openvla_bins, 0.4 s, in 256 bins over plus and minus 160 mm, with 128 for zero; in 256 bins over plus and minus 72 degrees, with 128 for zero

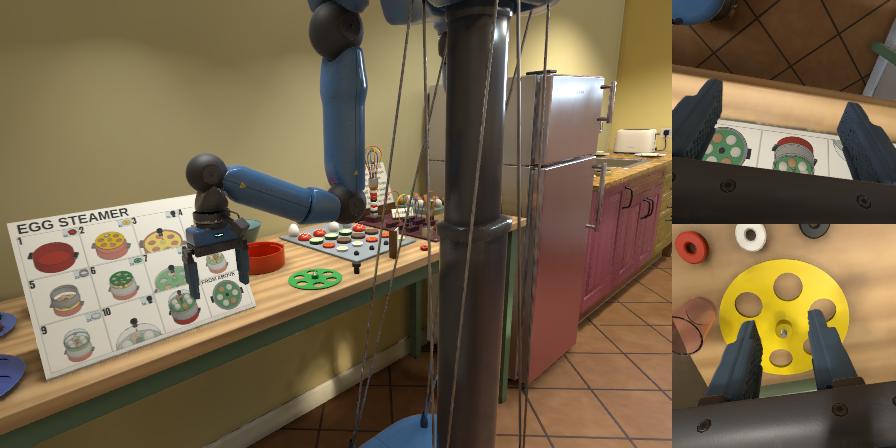R 556 -112 1762, 5 97 25, -77 20 -60, 39. L -233 121 842, 4 97 25, -78 19 -60, 94. Base. Camera 446, -5 -97 -25

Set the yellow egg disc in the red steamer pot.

128 128 128 128 128 128 106 128 128 128 128 128 128 255 143 132 128
